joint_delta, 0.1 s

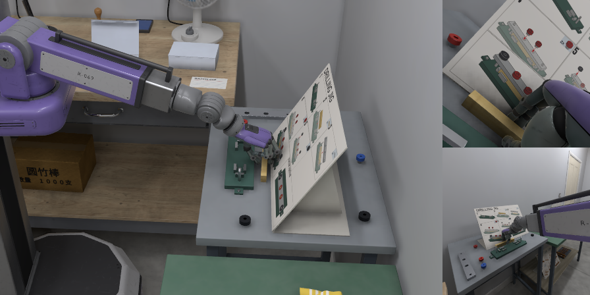R joints 15 76 60 14 -28 -18, 709 -135 863, 21 -2 -98, 97 -11 21, 19, tips 15 31 121, 24 65 123, 6 66 122, -9 31 78, -18 32 70. Torso joints 665. Base. Camera 510 -1499 1844, 5 82 -57, 100 -5 1

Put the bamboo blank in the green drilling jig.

R500498500501502499497t500503499i500498499m500498500r500499498l501500500
